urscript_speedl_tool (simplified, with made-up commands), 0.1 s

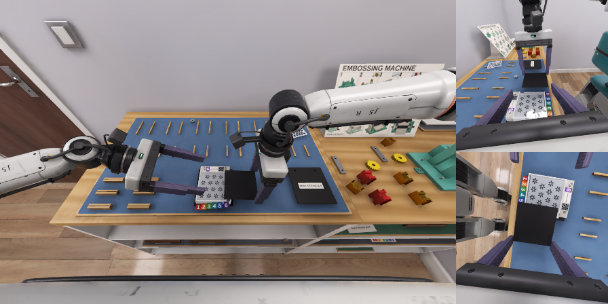R 87 421 226, -7 100 -1, 0 1 100, 99. L -80 370 231, 90 43 7, 11 -7 -99, 102. Base. Head 0 50. Camera 1355, 0 77 64, 100 0 0

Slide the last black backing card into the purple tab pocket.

right: speedl(in_tool([-0.030, 0.037, 0.086, -0.06, -0.26, -0.01]), a=5)
right: rq_move(65)
left: speedl(in_tool([-0.017, -0.205, -0.012, 0.36, -0.43, -0.46]), a=5)
left: rq_move(131)
set_base([0.000, 0.000, 0.00])
set_head([0.00, 0.00])
